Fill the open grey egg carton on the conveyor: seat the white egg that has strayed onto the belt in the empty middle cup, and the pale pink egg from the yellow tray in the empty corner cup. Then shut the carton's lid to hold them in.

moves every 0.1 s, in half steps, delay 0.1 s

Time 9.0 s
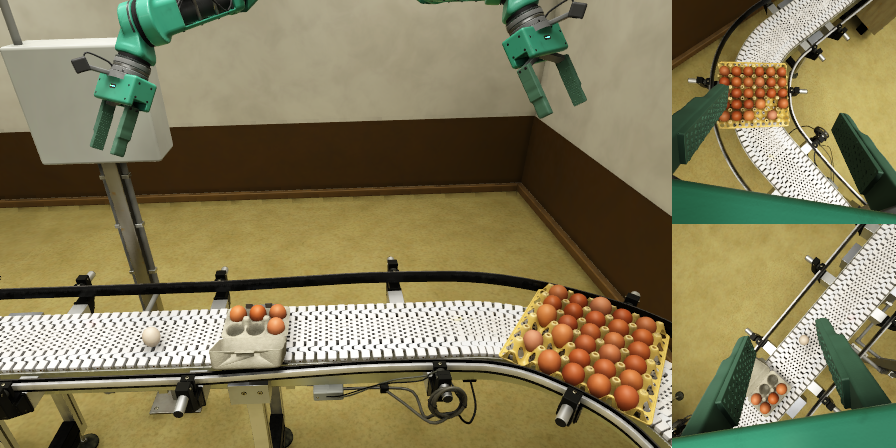C530 R391574445467582454419500559058e456501556 L600558448537579452421500439104e545506568

hold
hold
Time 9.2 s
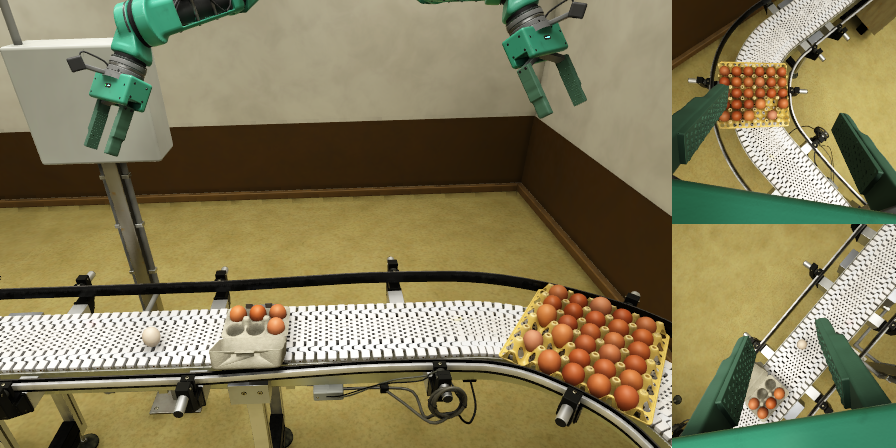C530 R389573445466582453419500558058e457502555 L600558448537579452421500439104e545506568

hold
R500502500 L500502500
R500508500 L500506500e500506502
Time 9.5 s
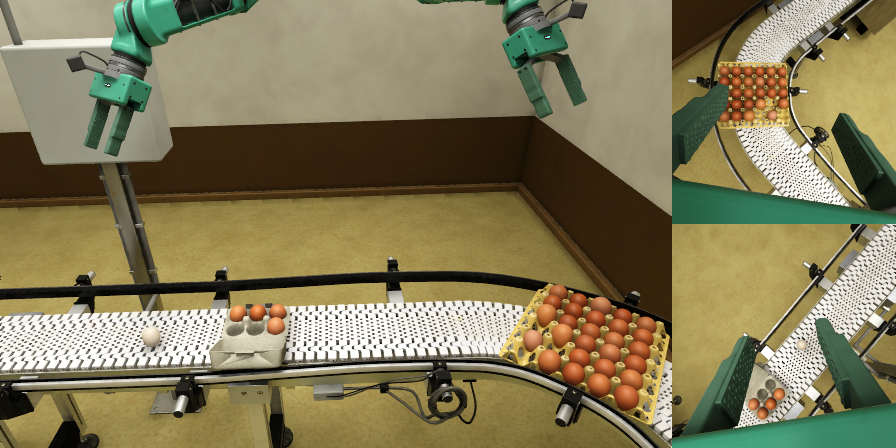C530 R389573445466581453419500559058e457502555 L600558448538579452421500439104e545506568

R500514500e500514502 L500514500e500516502
R500520500e500522502 L500520500e500524502
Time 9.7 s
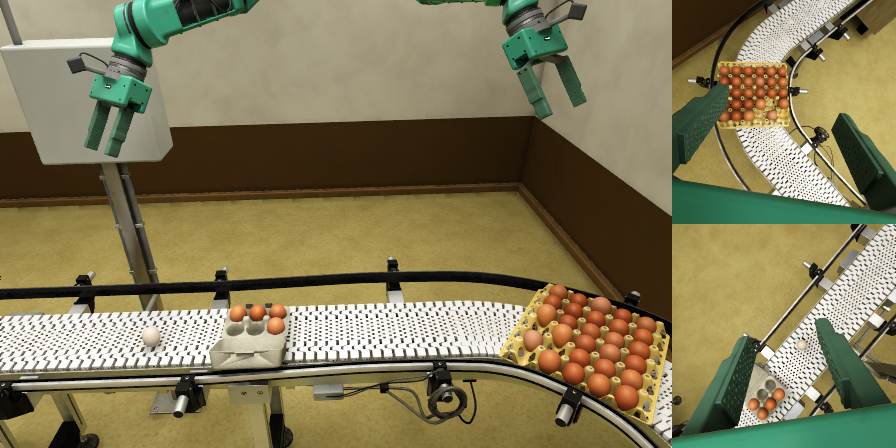C530 R389575445466581453419500559058e457502555 L600559448538579452421500439104e545506568

R500526500e500528502 L500526500e500528502
R500534498e500534502 L500532500e500534502
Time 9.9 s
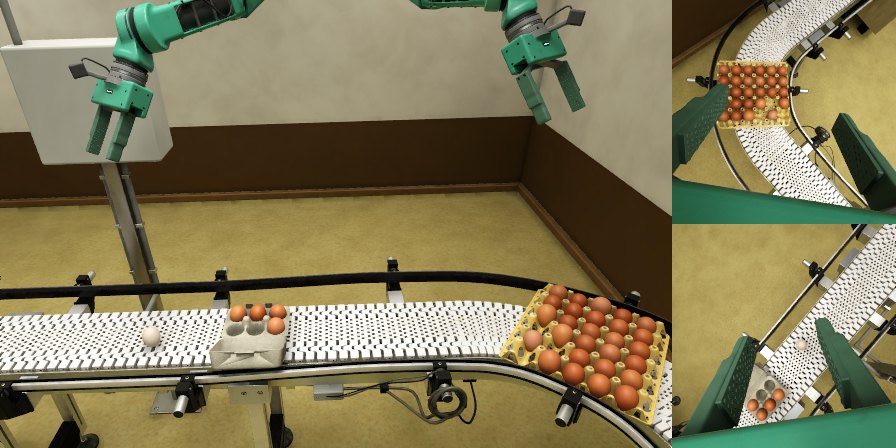C530 R389577445466581453419500559058e457504555 L600562448538579452421500439104e545509568

R500540500e500540500 L500542500e500542502
R500546500e500546502 L500548500e500548502
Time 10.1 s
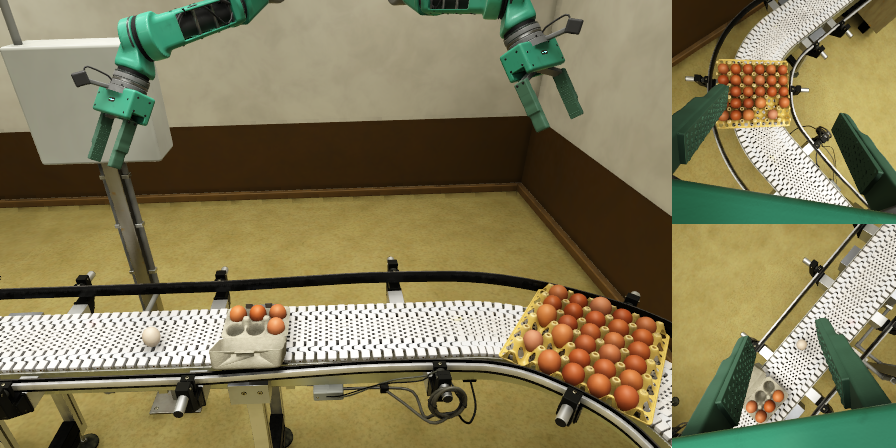C530 R389581445466581453419500559058e457508555 L600565448538579452421500439104e545512568

R500552500e500550502 L500552500e500550502
R500558500e500550500 L500556500e500548502
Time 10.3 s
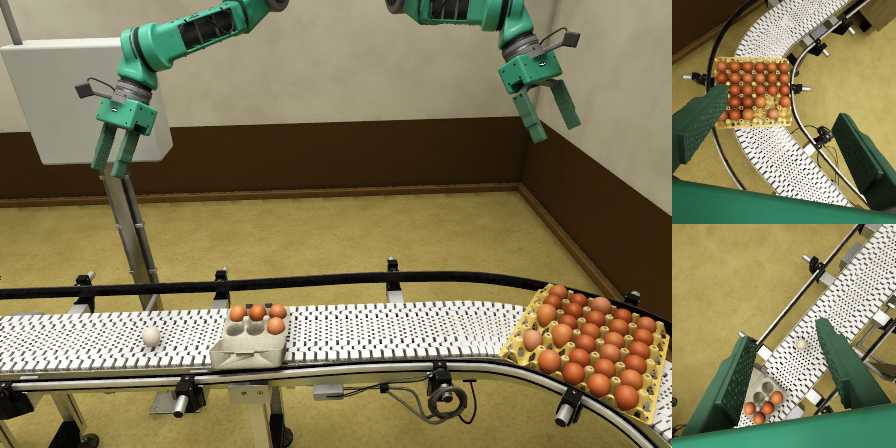C530 R389586445466581453419500559058e457513555 L600571448538579452421500439104e546517568

R500558500e500548500 L500558500e500546502
R500550500e500546500 L500550500e500546502
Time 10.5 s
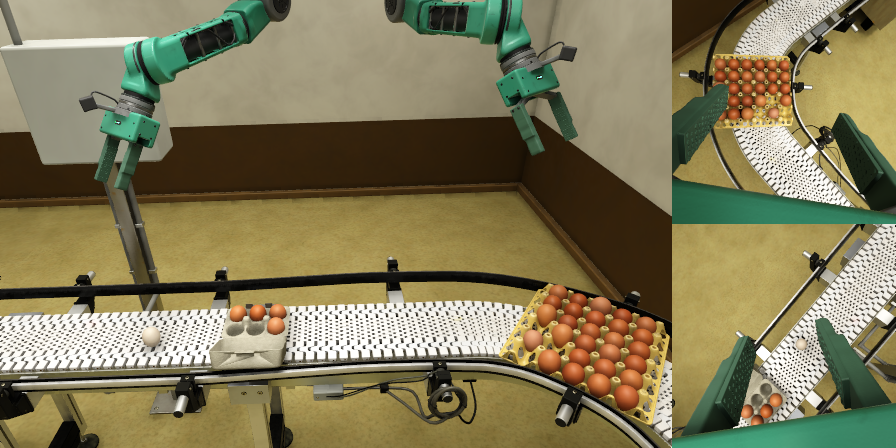C530 R389592445466581453419500559058e457518555 L600577448538579452421500439104e546522568

R500546500e500546502 L500546500e500546502
R500546500e500546502 L500546500e500546502
